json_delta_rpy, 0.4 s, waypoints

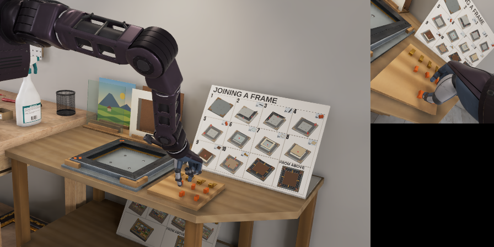R 341 -438 53, 0 -1 -100, 99 -17 0, 18, tips 13 18 104, 12 61 105, 6 37 62, -8 34 56, -18 33 50. Base. Camera -679 -1005 585, 83 47 -29, 51 -86 6

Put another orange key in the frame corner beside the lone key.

{"arm": {"position": {"x": -10.9, "y": 0.1, "z": -11.7}, "rotation": {"roll": 0.5, "pitch": 0.5, "yaw": 11.1}, "thumb": {"thumb_x": 0.1, "thumb_y": 0.0, "thumb_z": 0.0}, "index": {"index_x": -0.1, "index_y": 0.9, "index_z": 0.2}, "middle": {"middle_x": 0.0, "middle_y": -0.5, "middle_z": -0.5}, "little": {"little_x": 0.2, "little_y": 0.0, "little_z": 0.1}}, "base": {"forward": 0.0, "left": 0.1, "turn_left": 0.0}}
